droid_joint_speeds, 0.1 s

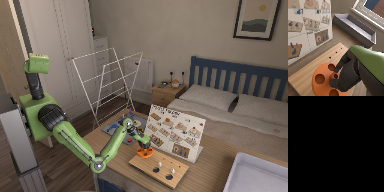R joints 20 28 111 -105 58, 524 -365 116, 10 6 -99, 51 -86 0, 8, tips 16 31 124, 16 64 125, 6 45 62, -10 43 56. Torso joints 696. Base. Camera -125 -1170 995, 57 70 -44, 77 -64 -2

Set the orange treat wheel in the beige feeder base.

[0.04, -0.02, -0.07, 0.04, -0.21, 1.00, 0.000, 0.000, 0.000, 0.000, 0.000, 0.000, 0.000, 0.000, 0.000, 0.000, 0.000, 0.000, 0.000, 0.000, 0.000, 0.00]
